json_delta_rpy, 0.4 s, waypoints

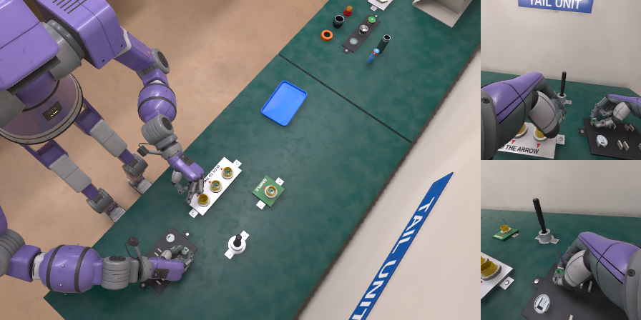R 548 -46 26, -12 63 -77, 98 19 0, 6, tips 15 32 124, 15 62 125, 7 44 69, -10 40 61. L 472 68 110, 43 -56 -71, -90 -37 -25, 0, tips 21 -44 81, 18 -48 125, 6 -43 75, -10 -40 66. Base. Camera 730 -87 1128, -20 32 -93, 78 62 5

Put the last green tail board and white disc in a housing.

{"right": {"position": {"x": -19.7, "y": -0.9, "z": 18.2}, "rotation": {"roll": 0.0, "pitch": 0.0, "yaw": -1.8}, "grip": 0.00, "thumb": {"thumb_x": 0.9, "thumb_y": 9.3, "thumb_z": -2.7}, "index": {"index_x": 1.3, "index_y": -9.0, "index_z": -2.7}, "middle": {"middle_x": 0.0, "middle_y": 0.0, "middle_z": -3.8}, "ring": {"ring_x": 0.0, "ring_y": 1.0, "ring_z": -3.7}}, "left": {"thumb": {"thumb_x": 0.0, "thumb_y": -0.1, "thumb_z": 0.1}, "index": {"index_x": -0.1, "index_y": -0.6, "index_z": 0.5}, "middle": {"middle_x": -0.2, "middle_y": 0.5, "middle_z": 0.3}, "ring": {"ring_x": 0.0, "ring_y": 0.0, "ring_z": -0.1}}, "base": {"forward": 0.0, "left": 0.1, "turn_left": 0.0}}
